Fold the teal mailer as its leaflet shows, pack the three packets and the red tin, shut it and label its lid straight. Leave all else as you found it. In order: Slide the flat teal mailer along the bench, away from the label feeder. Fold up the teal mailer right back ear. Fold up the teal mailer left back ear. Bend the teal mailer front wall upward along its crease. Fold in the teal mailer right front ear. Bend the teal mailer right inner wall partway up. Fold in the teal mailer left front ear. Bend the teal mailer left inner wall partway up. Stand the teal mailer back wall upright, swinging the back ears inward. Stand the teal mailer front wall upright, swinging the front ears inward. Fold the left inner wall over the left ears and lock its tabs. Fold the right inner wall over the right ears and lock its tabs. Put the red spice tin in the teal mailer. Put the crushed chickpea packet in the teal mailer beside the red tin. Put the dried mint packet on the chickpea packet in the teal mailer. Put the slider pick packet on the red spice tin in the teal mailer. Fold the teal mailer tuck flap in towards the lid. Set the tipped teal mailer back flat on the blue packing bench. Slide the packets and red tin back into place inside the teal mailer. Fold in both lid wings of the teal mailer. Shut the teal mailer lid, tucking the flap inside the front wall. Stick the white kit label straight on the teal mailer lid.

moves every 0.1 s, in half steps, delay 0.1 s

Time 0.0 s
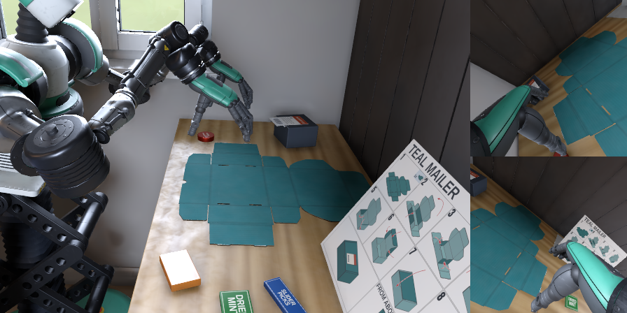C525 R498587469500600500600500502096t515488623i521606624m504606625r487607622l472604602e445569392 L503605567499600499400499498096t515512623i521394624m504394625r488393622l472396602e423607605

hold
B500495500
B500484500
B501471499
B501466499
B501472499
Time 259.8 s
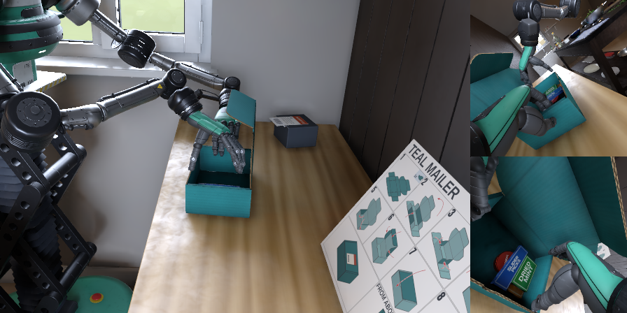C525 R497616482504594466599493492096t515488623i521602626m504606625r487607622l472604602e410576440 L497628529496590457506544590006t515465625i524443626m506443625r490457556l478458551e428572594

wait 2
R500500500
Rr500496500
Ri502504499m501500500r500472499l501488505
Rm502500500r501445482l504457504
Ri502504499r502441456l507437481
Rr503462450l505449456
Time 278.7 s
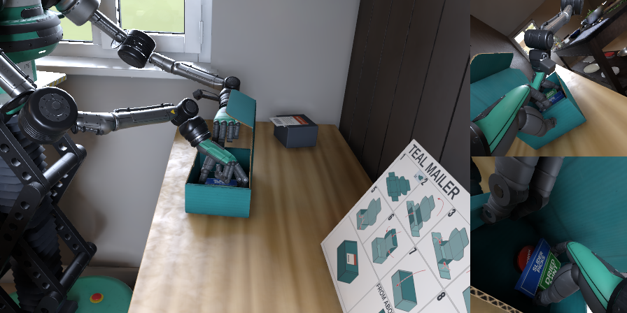C525 R500638491498594466600500492089t515495625i524600625m506600626r490542556l478542551e412578453 L497628529496590457506544590007t515465625i523444625m506444625r490457556l478458551e428572595

hold
Rt500506501i500496501m500498500
Rt499500500i499500500m500499500
Rt500499500i500501500m500501500
Rt500499500i500502500m500502500
Rt500499500i500502500m500503500 Lt501485495i499510496
Rt500498500i500502500m500503500
Rt500495499i500503499m500503500r500500503l500499503
Rr500499504
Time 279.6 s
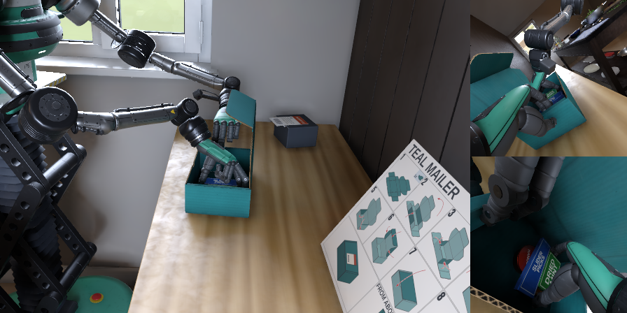C525 R500638491498594466600499492096t515492624i524603625m506603626r490542556l478542551e412578453 L497628529496590457506544590006t515465624i524444625m506444625r490457556l478458551e428572595

Rr500498507l501498506
Rm500501500l500499503
Rr500500504l500500503
Rr500500502l500500502
Rr500500502
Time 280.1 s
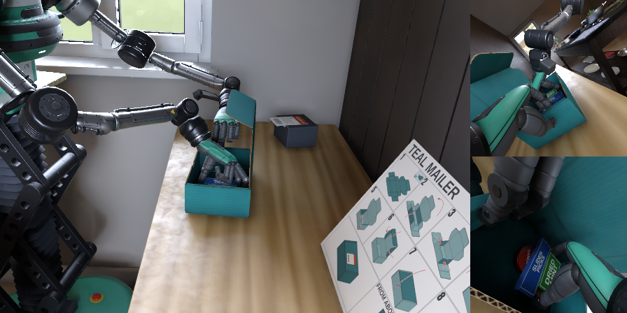C525 R500638491498594466600500492096t515488623i524604625m506606626r490541563l478540557e412578453 L497628529496590457506544590006t516465624i525444625m506444625r490457556l478458551e428572595

Rr500500502
Rr500500502l501500501
hold
hold
Rl500499501
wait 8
R498478499 Lt501492498i499505498m500503498
R498454499 Lt500499500i500501500m500501500
R496432499 Lt500501500i500499500m500499500
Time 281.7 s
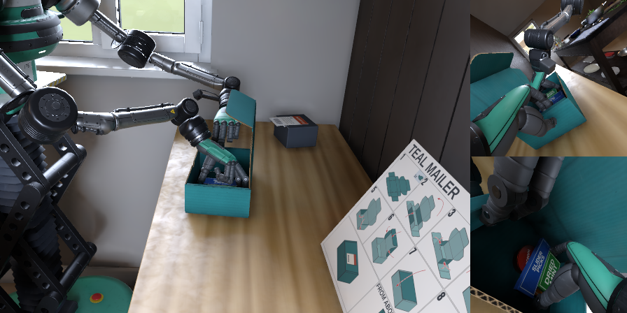C525 R500636491498594466600500492096t515488623i524604625m506606626r490541566l478539560e412578453 L497628529496590457506544590007t516465624i525444625m506443625r490457556l478458551e428572595

R494424498502500501500 Lt500502500i500499500m500499500
R488424490509502499500e499490462 Lt500502500i500498500m500498500
R481430480516504495500 Lt500503500i500497500m500497500
R476444470525504493500 Lt500509499i499490499m500491499r500502504l501502502
R469456463531504493500 L498494499t500512500i499486500m500487500l501503503
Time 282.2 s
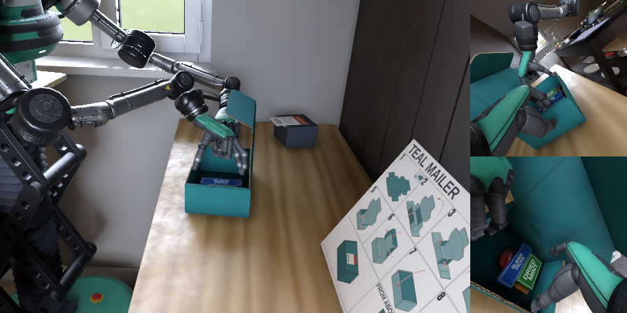C525 R498618489500596472600498491096t515488623i524604625m506606626r490541566l478539560e412576444 L497629529496590456506544590013t516468625i525441626m506441626r490457556l478458551e428572594

R469462459533506493500 L498474501t500509500i499489500m500489500r500502507l500502505
R470466462530506492500 L498450506r500500504
R482478478518504495500 L490430514r500500503l500500502
R492492493 L481428521r500500502l501500502
R499498502502500501500 L483452516r500500502
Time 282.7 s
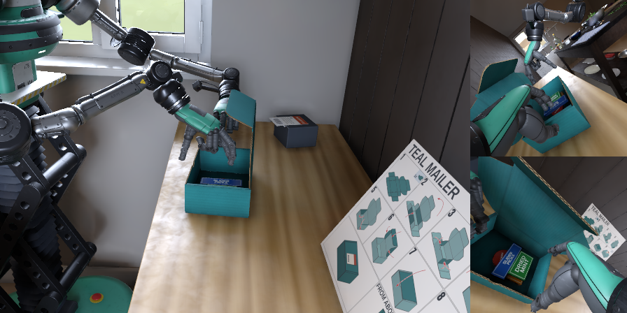C525 R491609481506600496599494486096t515488623i524604625m506606626r490541566l478539560e401579430 L496620530496590456506544590036t515479625i524428626m506428625r490459562l478461556e426571600

L494482506r500500502
Lr500500502l500500502
hold
R501500498 Lr500501501
L498498499r500501501
